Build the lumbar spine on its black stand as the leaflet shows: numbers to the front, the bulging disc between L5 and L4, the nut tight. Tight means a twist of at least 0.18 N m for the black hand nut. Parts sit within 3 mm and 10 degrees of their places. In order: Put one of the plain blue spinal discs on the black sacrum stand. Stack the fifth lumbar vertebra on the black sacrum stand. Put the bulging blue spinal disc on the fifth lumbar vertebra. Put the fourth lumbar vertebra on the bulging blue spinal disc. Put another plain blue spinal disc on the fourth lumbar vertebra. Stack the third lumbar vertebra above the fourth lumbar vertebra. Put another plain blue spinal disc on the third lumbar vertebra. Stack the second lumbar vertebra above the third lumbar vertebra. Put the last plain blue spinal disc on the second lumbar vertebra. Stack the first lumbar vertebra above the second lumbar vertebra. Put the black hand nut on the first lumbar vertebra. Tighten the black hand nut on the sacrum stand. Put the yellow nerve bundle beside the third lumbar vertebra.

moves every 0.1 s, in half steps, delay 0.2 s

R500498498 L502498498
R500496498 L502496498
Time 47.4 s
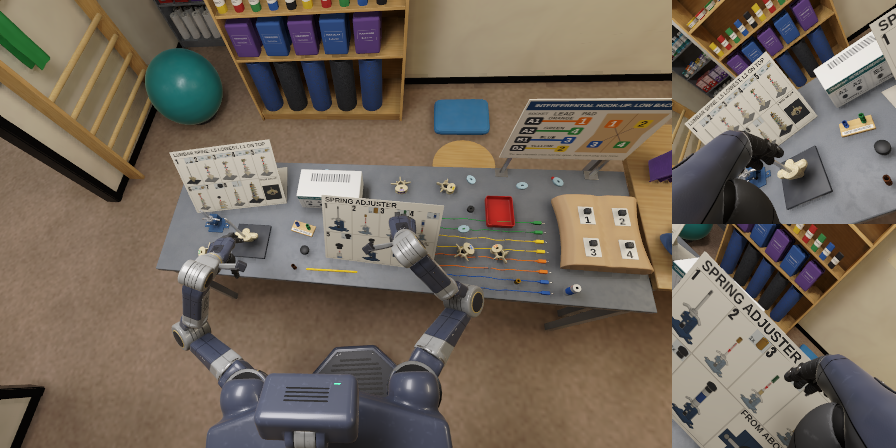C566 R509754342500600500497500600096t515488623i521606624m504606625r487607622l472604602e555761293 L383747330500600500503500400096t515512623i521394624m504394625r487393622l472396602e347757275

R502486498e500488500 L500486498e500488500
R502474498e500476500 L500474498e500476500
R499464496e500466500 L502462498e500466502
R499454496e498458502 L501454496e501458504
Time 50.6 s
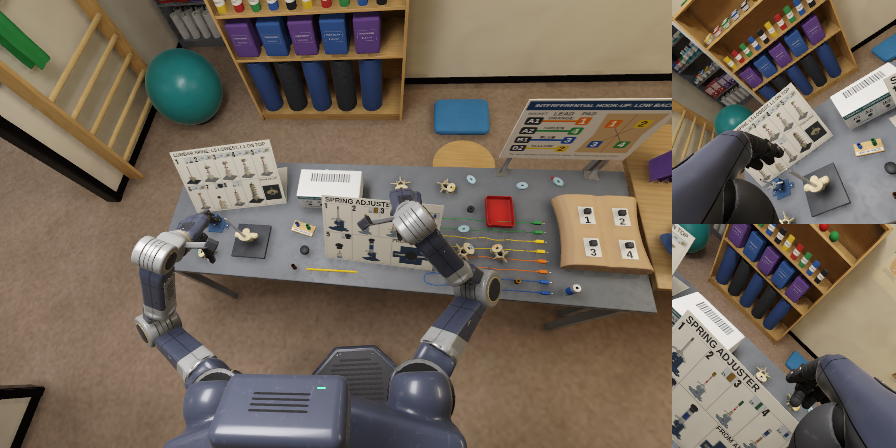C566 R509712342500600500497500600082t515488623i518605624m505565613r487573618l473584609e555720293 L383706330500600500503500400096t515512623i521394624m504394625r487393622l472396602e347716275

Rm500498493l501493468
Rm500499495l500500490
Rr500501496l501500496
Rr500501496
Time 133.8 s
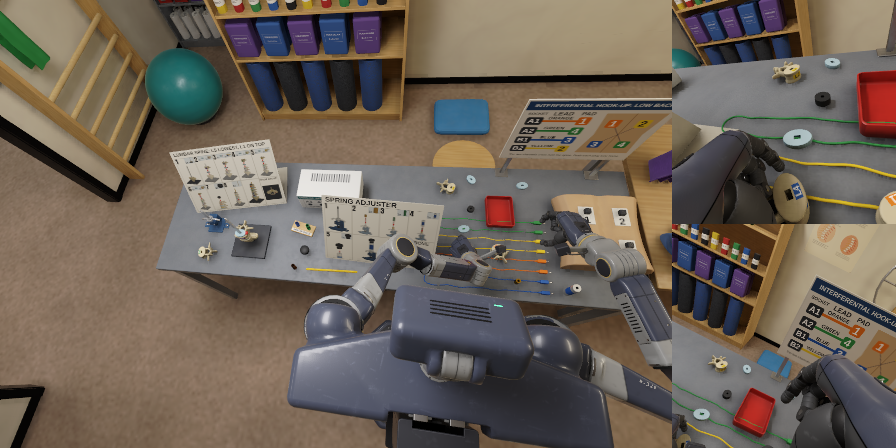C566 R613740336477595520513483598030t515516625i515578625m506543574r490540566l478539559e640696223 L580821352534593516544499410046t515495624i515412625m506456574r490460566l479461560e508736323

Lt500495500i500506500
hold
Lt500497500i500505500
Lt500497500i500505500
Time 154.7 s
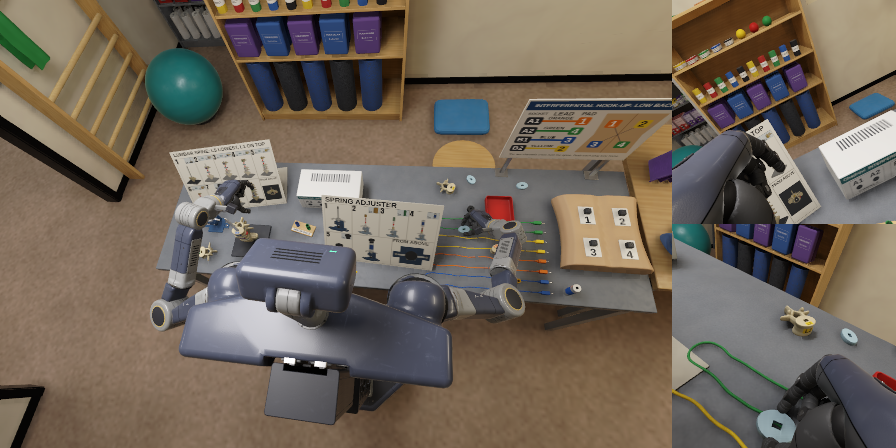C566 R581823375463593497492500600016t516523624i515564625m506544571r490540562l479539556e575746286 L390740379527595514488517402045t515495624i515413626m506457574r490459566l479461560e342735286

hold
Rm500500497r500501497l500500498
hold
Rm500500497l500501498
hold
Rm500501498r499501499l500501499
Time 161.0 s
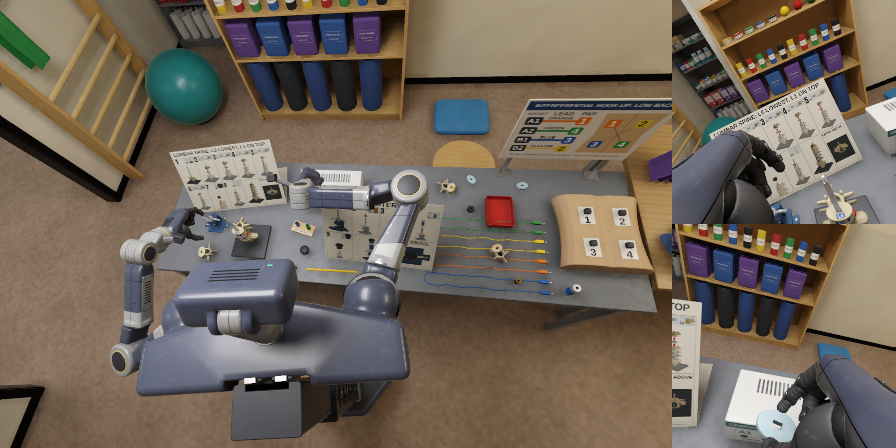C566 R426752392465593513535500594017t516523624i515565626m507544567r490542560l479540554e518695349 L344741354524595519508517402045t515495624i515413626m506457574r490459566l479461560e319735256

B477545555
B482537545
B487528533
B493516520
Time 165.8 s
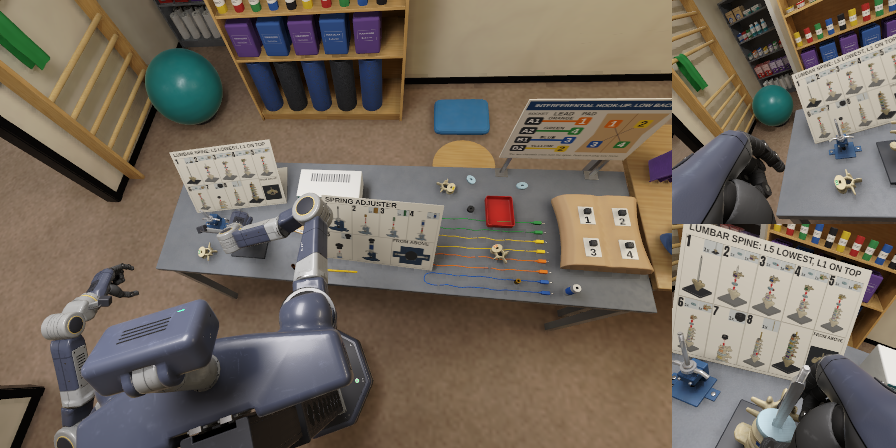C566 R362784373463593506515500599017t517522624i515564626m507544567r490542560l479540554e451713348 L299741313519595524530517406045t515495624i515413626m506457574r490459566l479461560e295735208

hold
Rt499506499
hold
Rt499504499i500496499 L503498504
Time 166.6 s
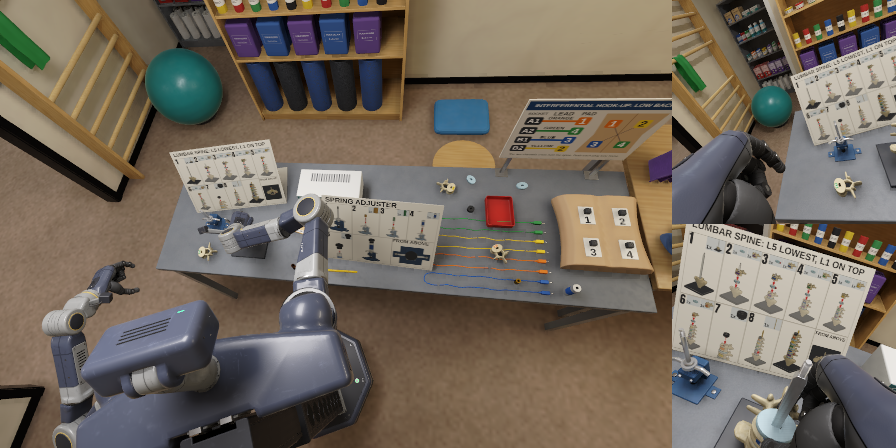C566 R362785373463593505514500599018t517521625i515565626m507544567r490542560l479540554e452713348 L300741317520595523529517406042t515492624i515415626m506457574r490460566l479461559e293734210

R504490497t500496500i500505500 L510526594497506496500e472488586
R506480497t499492500i500512500m500500502r500500502l500500502 L509536592497508494500l500501500e482496584
R510466496500498500500t499496500r500498503l500499503 L510550584497508494500r500499500
R512450496502496500500t499499500m500499505r500498503 L508562574495508497500
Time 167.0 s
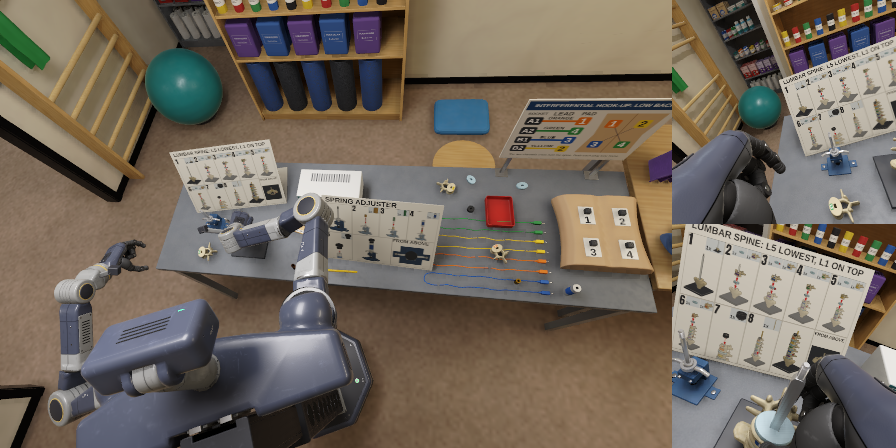C566 R362784373463593505514500599024t517517625i515569626m507544568r490542561l479540554e452713348 L302745337525595519525513404042t515492624i515414626m506457574r490460566l479460560e286731227

R517434495502494500500t499502500m500499505r500499503l500499502e521460503 L506574562495508497500
R524420496502494498500l500500502e531446503 L507582554497508496500
R528410495504492497500e534444498 L505588544497508496500
R536408494504490497500r500500501e548444494 L503594532497508496500
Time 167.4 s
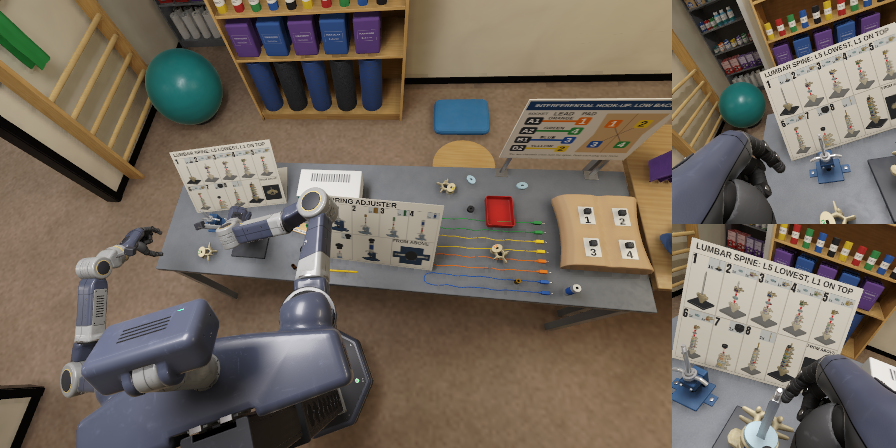C566 R365771372464593505510499599031t516515625i515578626m507543573r490540565l478539558e456707348 L303760353530595513518508402043t515493624i515414626m506457574r490460566l478461560e286734243

R554416493504488497500e565446487 L502598524497508496500
R570428492504486497500e580450479 L503600518495506497500
R584444492506486497500e592462470 L504598512495506497500
R594458490505488495500e599470461 L503596508497506496500
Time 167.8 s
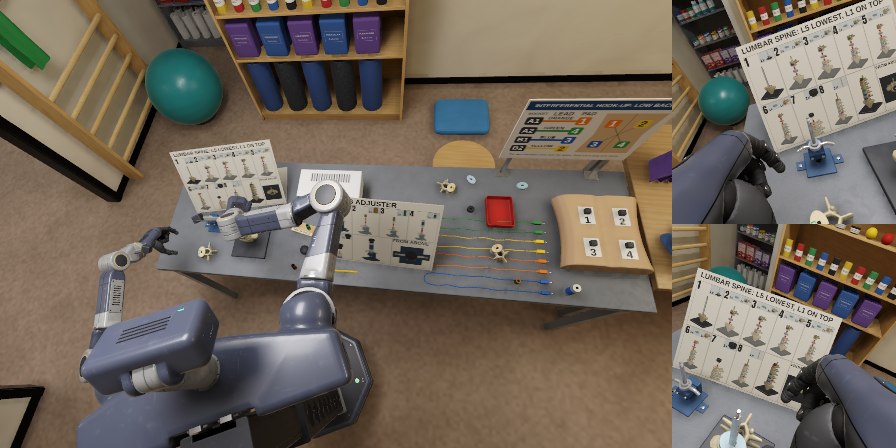C566 R375752371465594505502495600030t516516625i515578626m507543574r490540566l478539559e467694347 L304782360534594508512504401043t515493624i515414626m506457574r490459566l478461560e290741251

R598470490503488495500e604494454 L501588504498506498500
R598478492504488497500e609518445 L500576502498504498500
R600484491504488499500e609532433 L500556500498502498500
R602488489504488497500e605538422 L502538500
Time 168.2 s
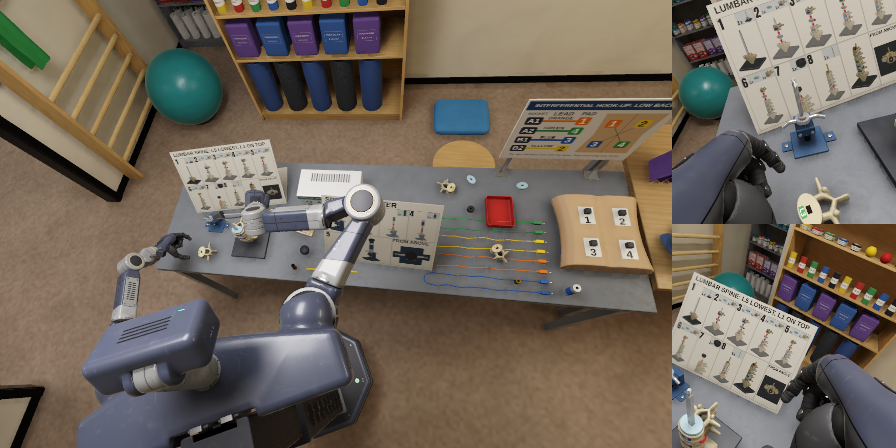C566 R395744369468594505493492599030t516516625i515578626m507543574r490540566l478539559e489688338 L304802361536593503507501400043t515493624i515414626m506457574r490459566l478461560e296748256

R602488491506490497500e593526412 L502518498500502500500
R602492491506490497500e585512399
R602496489504488497500e575506388
R602498489504488497500e560506385 L500498498
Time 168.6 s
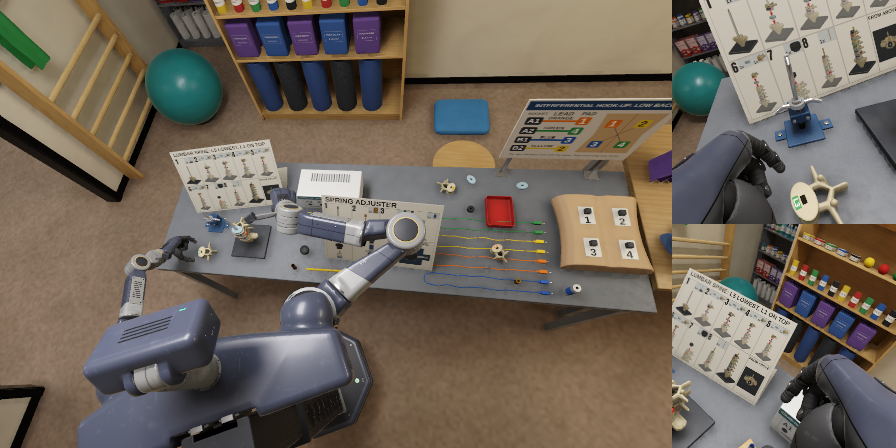C566 R418741368469595507484488598030t515516625i515578626m507543574r490540566l478539559e512694320 L304810362538593502506500400043t515493624i515414626m506457574r490459566l478461560e299751259

R602498491504490497500e548506385
R600498491504490499500e534516389
R590498493506490499500e521520405
R578500493504492497500
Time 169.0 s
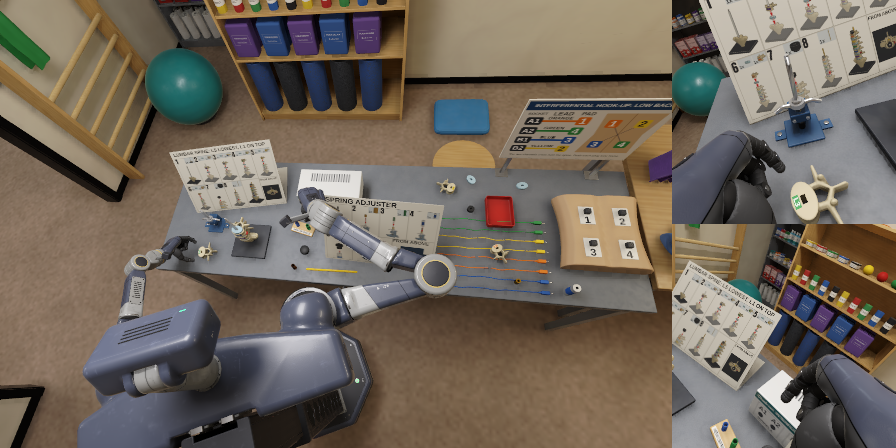C566 R440741366470595507476485596030t515516625i515578626m507543574r490540566l478539559e526696294 L304810361537593502506500400043t515493624i515414626m506457574r490459566l478461560e299751259

R560500494502494498500
R540500495502496500500
R520500497
R506498497500498498500
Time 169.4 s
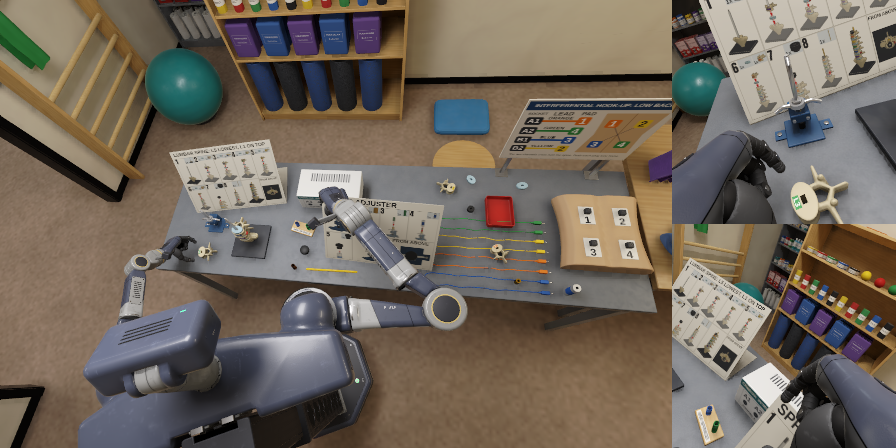C566 R456741364470595508471483594030t515516625i515578626m507543574r490540566l478539559e530701276 L304810362537593502506500400043t515493624i515414626m506457574r490459566l478461560e299751259

hold
hold
hold
hold
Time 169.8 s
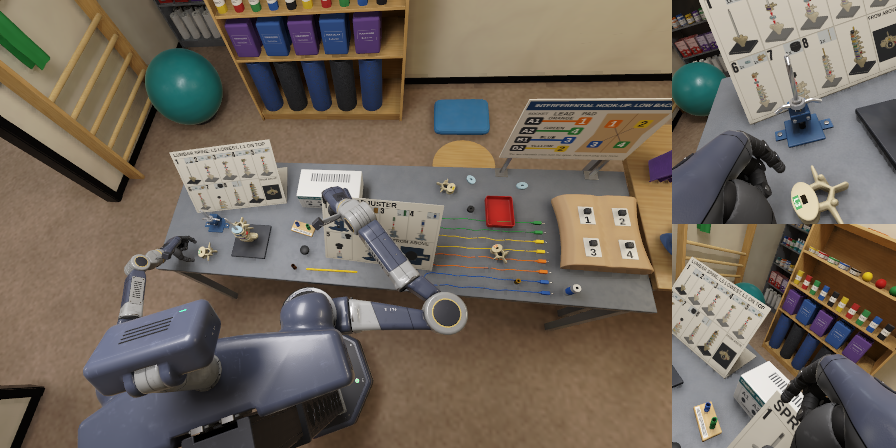C566 R457741364470595508470483594030t515516625i515578626m507543574r490540566l478539559e530703274 L304810362537593502506500400043t515493624i515414626m506457574r490459566l478461560e299751259

R499500496
R497500496
hold
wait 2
L504504501
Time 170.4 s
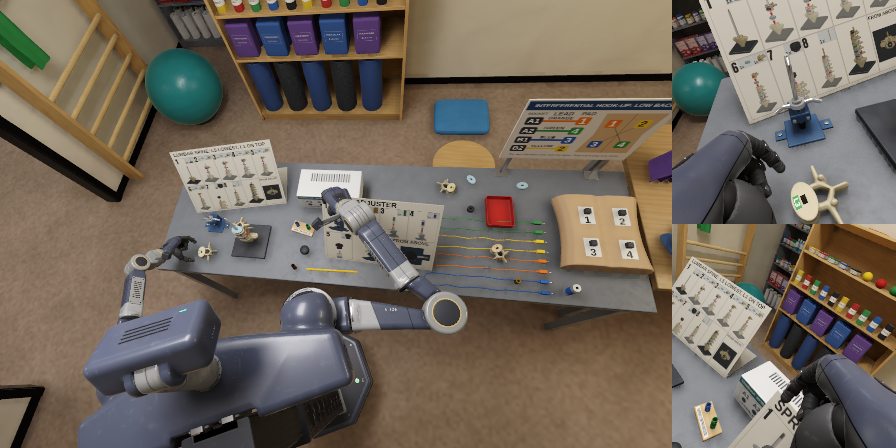C566 R457741364470595508470483594030t515516625i515578626m507543574r490540566l478539559e530703274 L304810362537593502506500400043t515493624i515414626m506457574r490459566l478461560e299751259

L509512505
L511520506
L511524506500498500500
L509526507
L509528503
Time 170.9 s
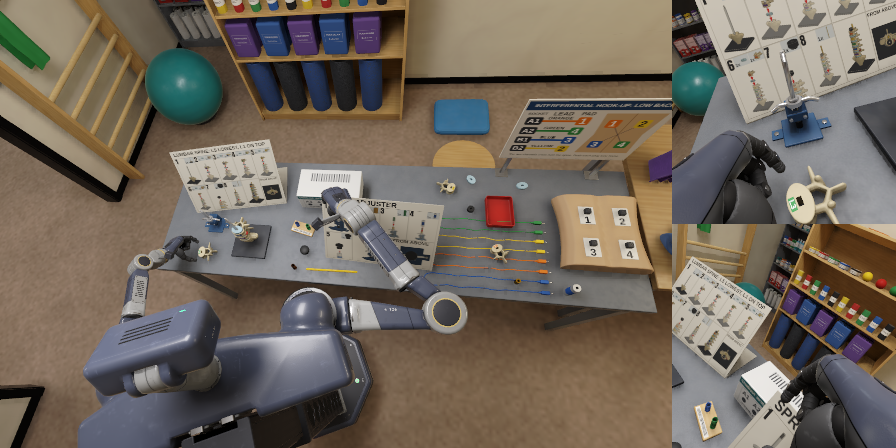C566 R457741364470595508470483594030t515516625i515578626m507543574r490540566l478539559e530702274 L306813363537593502505500400043t515493624i515414626m506457574r490459566l478461560e300751261

L504526499
L502520500
L500514500
L500508498
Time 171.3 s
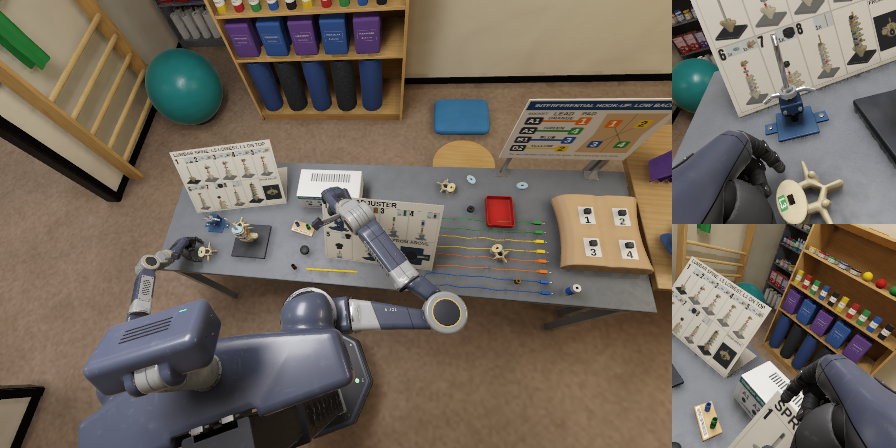C566 R457741364470595508470483594030t515516625i515578626m507543574r490540566l478539559e530702274 L307819364538593502506500400043t515493624i515414626m506457574r490459566l478461560e303753263

L502504498
hold
hold
hold
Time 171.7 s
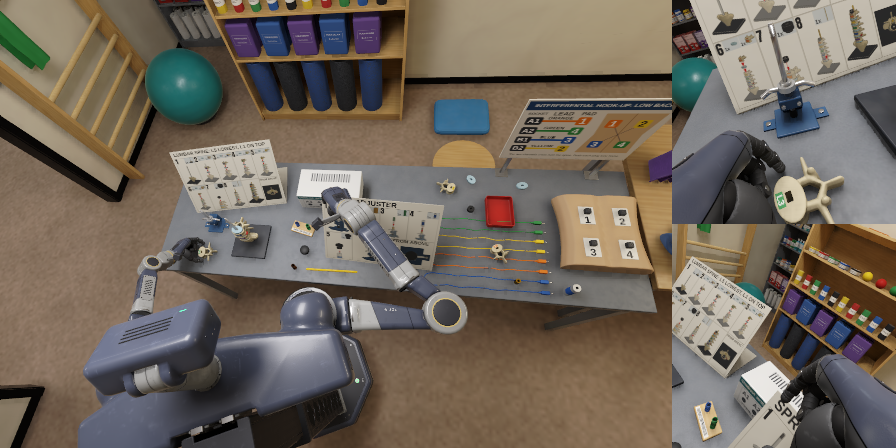C566 R457741364470595508470483594030t515516625i515578626m507543574r490540566l478539559e530702274 L307821364537593502506500400043t515493624i515414626m506457574r490459566l478461560e304754263

L500498498t500496500i500504500
hold
Lt500496500i500505500
Lt500496500i500505500
Li500505500
Lt500497500i500505500
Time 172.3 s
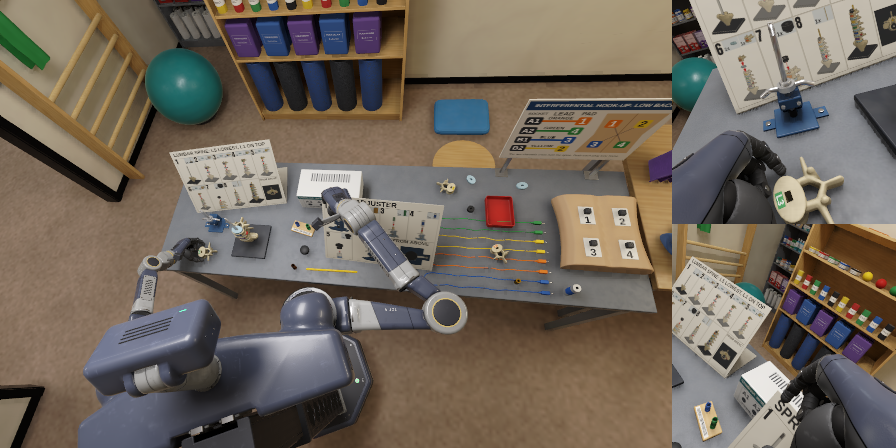C566 R457741364470595508470483594030t515516625i515578626m507543574r490540566l478539559e530702274 L307821364537593502507500400037t515489624i515418626m506457574r490459566l478461560e304754264

Lt500497500i500505500
Lt500496500i500505500
Lt500496500i500505500
Lt500499500i500502500
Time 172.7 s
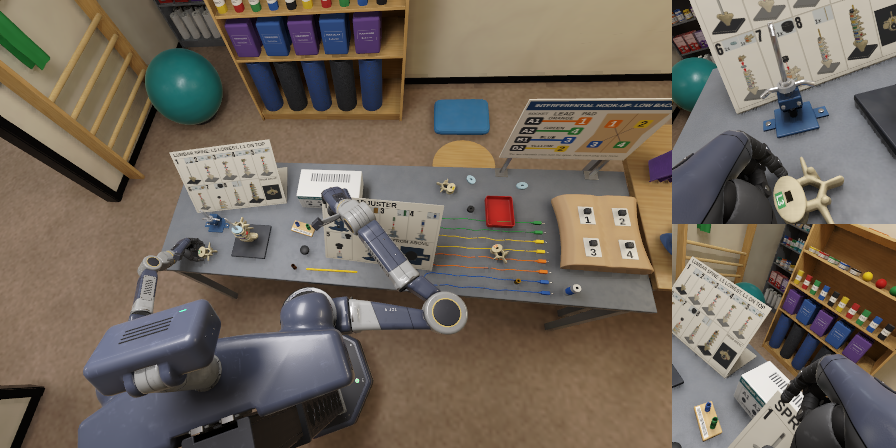C566 R457741364470595508470483594030t515516625i515578626m507543574r490540566l478539559e530702274 L307821364537593502507500400030t515485624i515424626m506457574r490459566l478461560e304754264

Lt501493499i501508498m500500499r500500499l500500499
Lt501486498i501514497m500500497r500500497l501500497
Lt501482497i501517496
Lm500500497r500500497l501499497
Lt501481496i502517496m500500497r500500497l501499497
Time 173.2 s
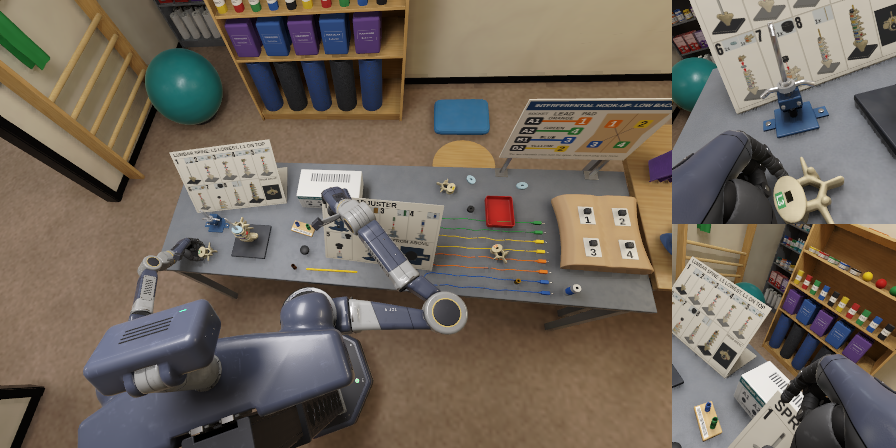C566 R457741364470595508470483594030t515516625i515578626m507543574r490540566l478539559e530702274 L307821364537593502506500400027t515484624i515427625m506456573r490460565l479461558e304754264

Lm500500497
Lt501482497m500500497r500500497l500500498
hold
Lm500500497r500500497l500500498
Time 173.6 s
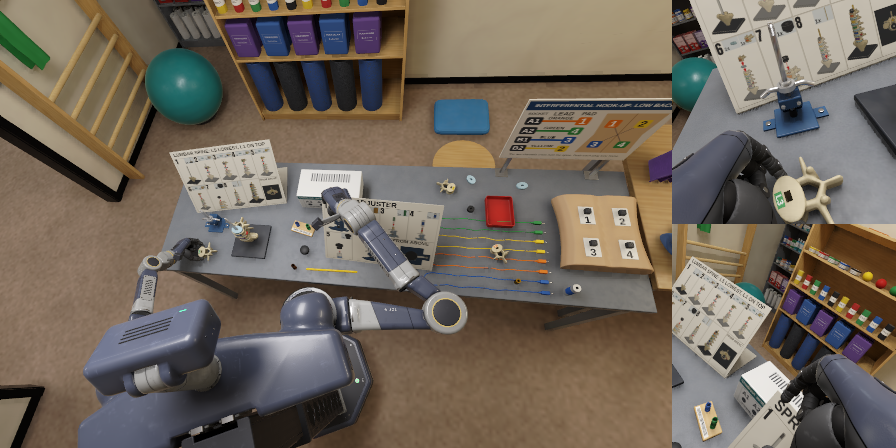C566 R457741364470595508470483594030t515516625i515578626m507543574r490540566l478539559e530702274 L307821364537593502507500400026t515483624i515427625m506456568r490460561l479460555e304754264

L500494498
L500486498m500500497r499499498l500499498
L499472496500498500500e486488490
L499456496502494500500e481484485
L495438497502488500500m500499499r500499499l500499499
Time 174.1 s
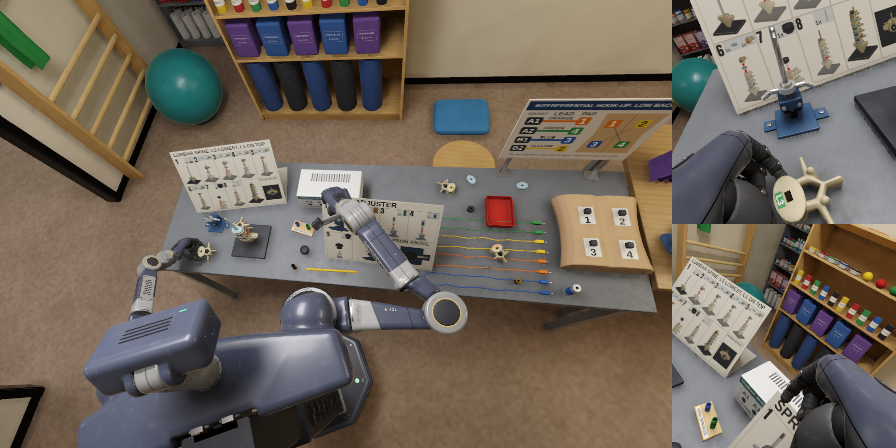C566 R457741364470595508470483594030t515516625i515578626m507543574r490540566l478539559e530702274 L307820364537593502507500400026t515483624i515427625m506456564r490459558l479460552e303754263

L493422497500484500500
L493410497500480500500
L493402495500476500500r500498499e468466477
L491398495500474498500e467462483
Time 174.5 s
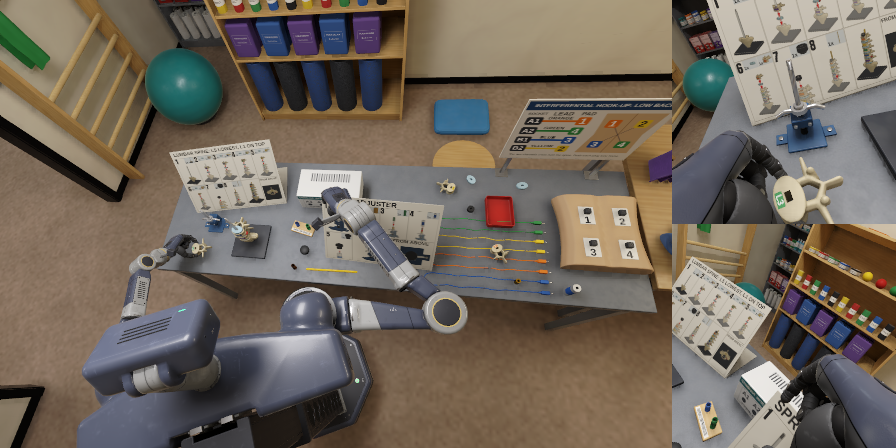C566 R457741364470595508470483594030t515516625i515578626m507543574r490540566l478539559e530702274 L307807364537593506515500401027t515483624i515427625m506456563r490458556l478459551e298750258

L491396495500472498500
L495394495500470500500
L499394494500470500500
L505398495500468498500e480458512
